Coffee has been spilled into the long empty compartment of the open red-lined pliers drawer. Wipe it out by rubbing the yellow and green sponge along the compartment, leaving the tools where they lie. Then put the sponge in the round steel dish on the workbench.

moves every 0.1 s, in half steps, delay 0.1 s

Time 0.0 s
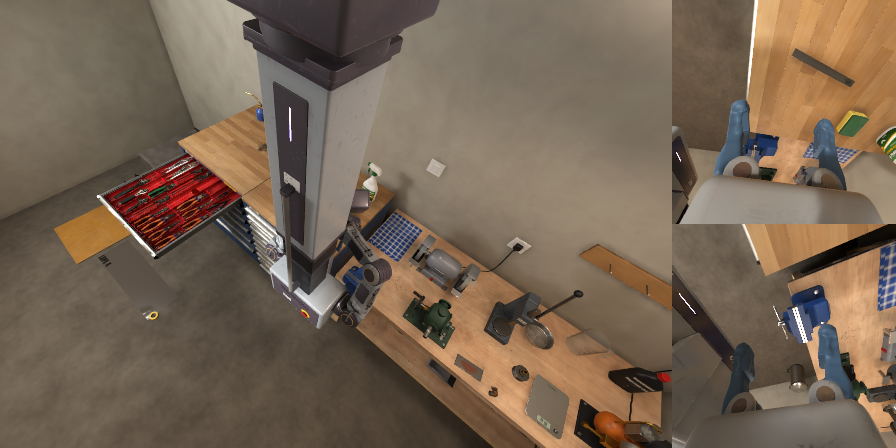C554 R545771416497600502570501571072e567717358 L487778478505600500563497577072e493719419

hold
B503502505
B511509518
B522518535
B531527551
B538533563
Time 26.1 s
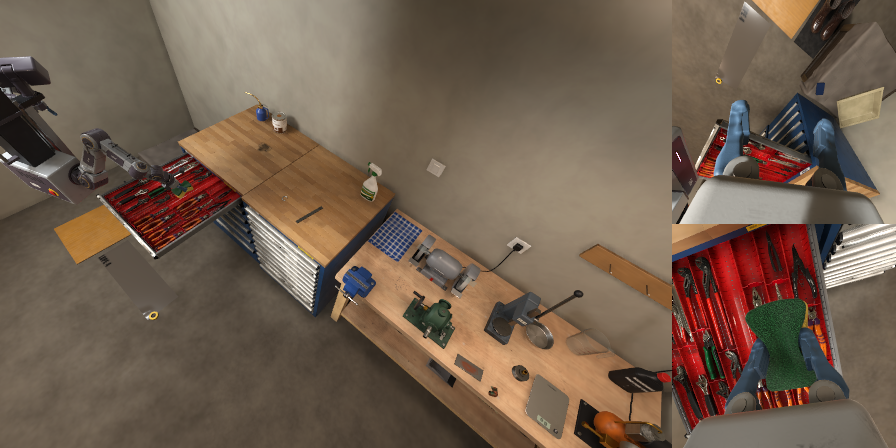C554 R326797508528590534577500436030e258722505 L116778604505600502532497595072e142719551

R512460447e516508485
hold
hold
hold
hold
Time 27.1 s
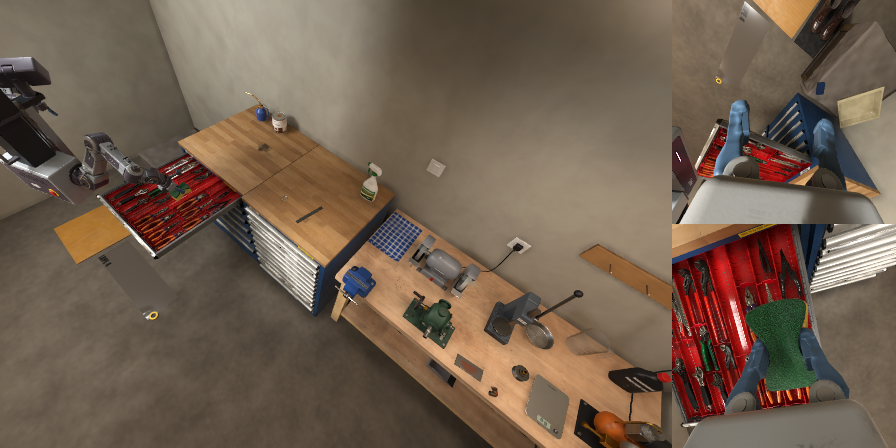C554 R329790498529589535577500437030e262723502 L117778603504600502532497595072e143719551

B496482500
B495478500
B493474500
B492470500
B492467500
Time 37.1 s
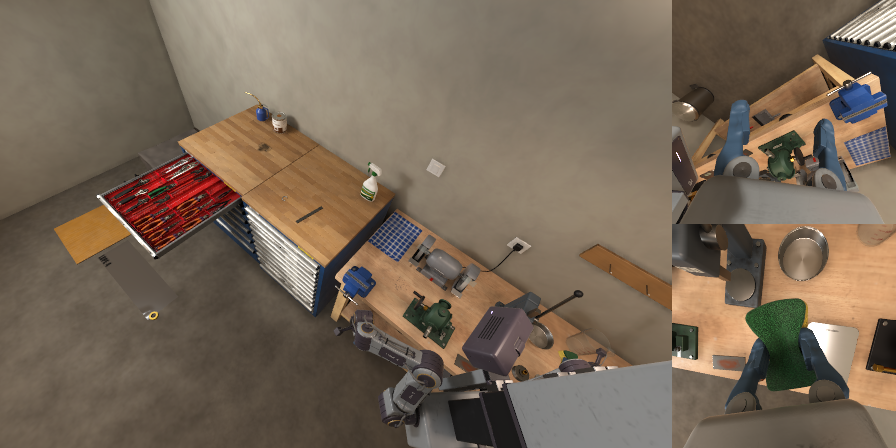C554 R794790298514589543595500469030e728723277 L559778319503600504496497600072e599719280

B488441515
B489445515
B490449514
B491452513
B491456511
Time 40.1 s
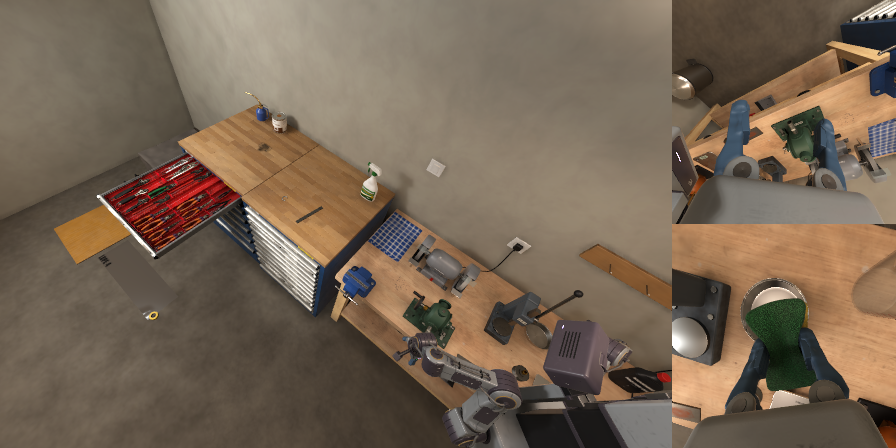C554 R831824333506593537598500483030e781736300 L608778303503600504486497599072e655719267

R472598553e524544522
R479588542e529540514
R486586527e535542506
R494584513e537548506
R499578504e532546507
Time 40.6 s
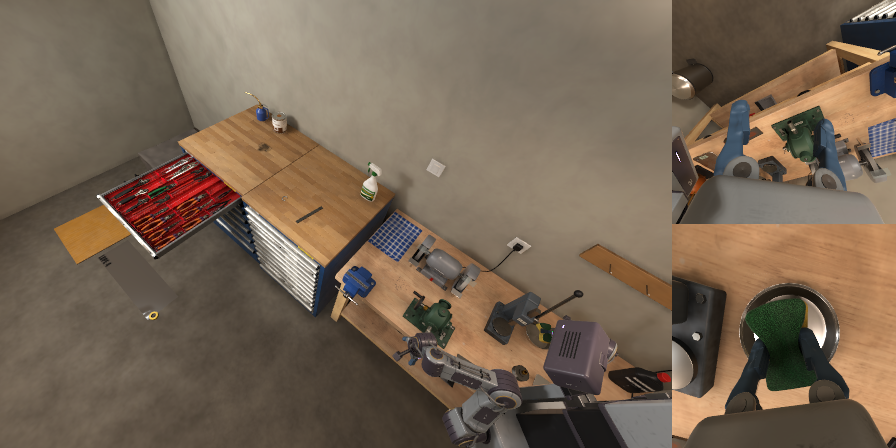C554 R826843342505593536599501484030e786746305 L608778303503600504486497599072e655719267

R500564500500500498500e524542508
R500548500
R500534500
R500520500
hold
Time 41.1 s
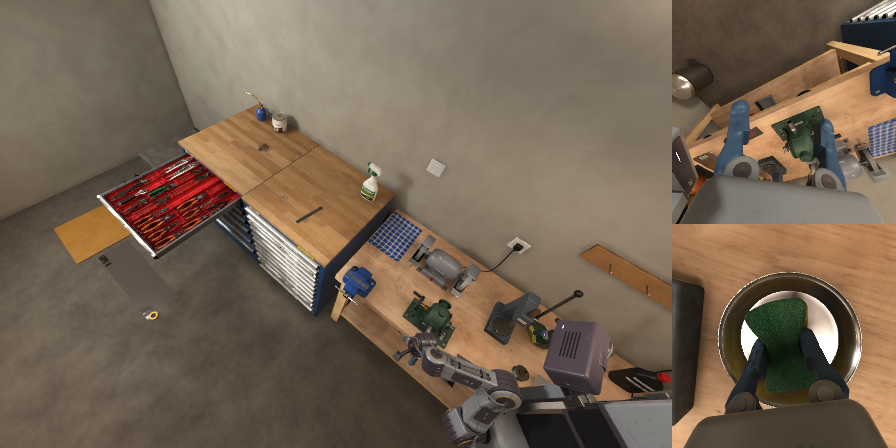C554 R826855342506593535599500484030e791754307 L608778303503600504486497599072e655719267

hold
hold
hold
R500502500500500500540
R500502500500500500540
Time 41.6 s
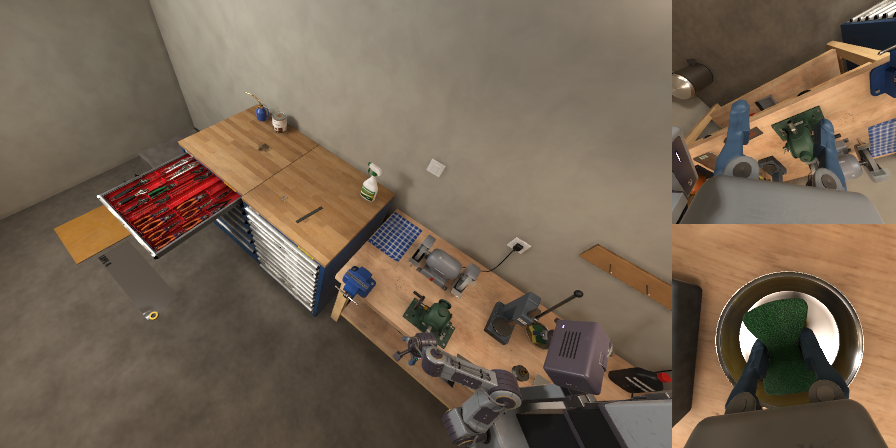C554 R826855342506593536599500484030e791755307 L608778303503600504486497599072e655719267

R500502498500500500540
R500502498500500502534
hold
hold
hold
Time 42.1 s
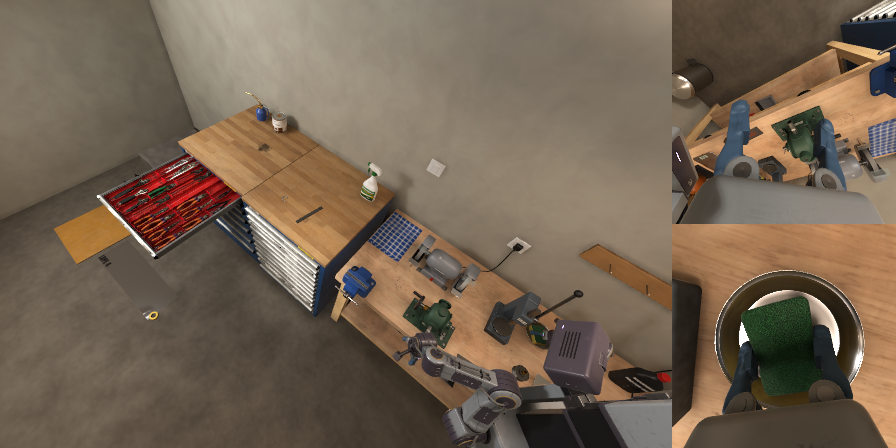C554 R826855342506593536599500484064e792755307 L608778303503600504486497599072e655719267

hold
R500486500
R500464500
R498434498
R495406495
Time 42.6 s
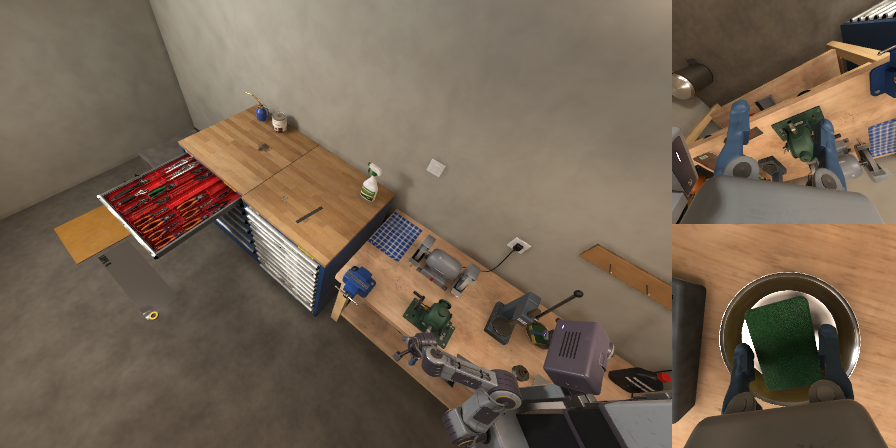C554 R826852342506593536599500484072e791753306 L608778303503600504486497599072e655719267

R485392484502500500500e457416471
R472386468504500499500
R460392452506500499500
R449398439506500499500
R449412437506500501500
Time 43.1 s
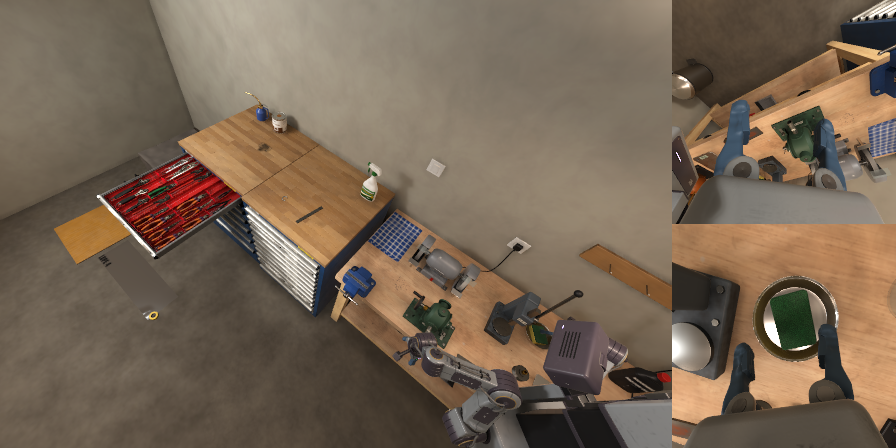C554 R821831337506592538599500484072e783737300 L608778303503600504486497599072e655719267

R452424445506500501500
R465446459
R480468475
hold
hold
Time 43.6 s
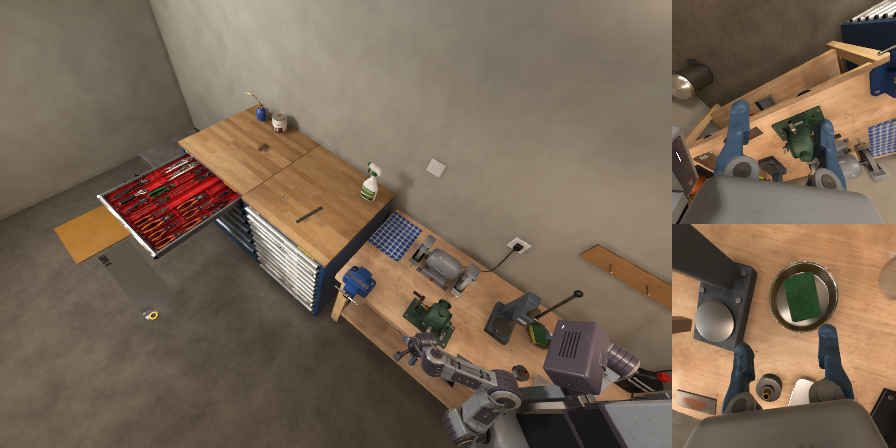C554 R813818328507591542599500483072e772724289 L608778303503600504486497599072e655719267

R500500500500500500500
hold
hold
hold
hold
